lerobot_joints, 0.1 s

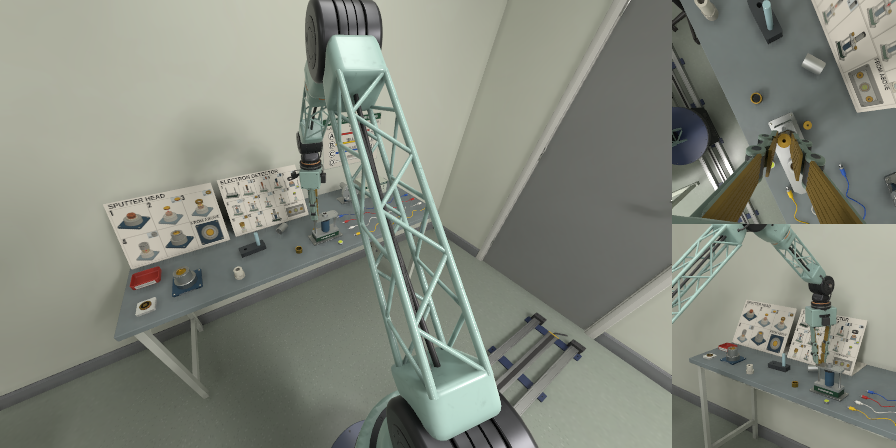R joints 11 45 88 -1 47 111, 879 -175 165, 0 -1 -100, 85 -53 0, 25. Torso joints 153. Base. Camera 56 168 776, 69 -39 -61, -49 -87 0
{"j1.pos": 11.5, "j2.pos": 44.8, "j3.pos": 87.9, "j4.pos": -0.6, "j5.pos": 47.1, "j6.pos": 111.1, "grip.pos": 14, "t1.pos": 152.7, "forward.pos": 0.0, "left.pos": 0.0, "turn_left.pos": 0.0}

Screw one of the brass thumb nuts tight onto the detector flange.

{"j1.pos": 11.6, "j2.pos": 44.8, "j3.pos": 88.1, "j4.pos": 0.0, "j5.pos": 47.0, "j6.pos": 131.1, "grip.pos": 0, "t1.pos": 152.7, "forward.pos": 0.0, "left.pos": 0.0, "turn_left.pos": 0.0}
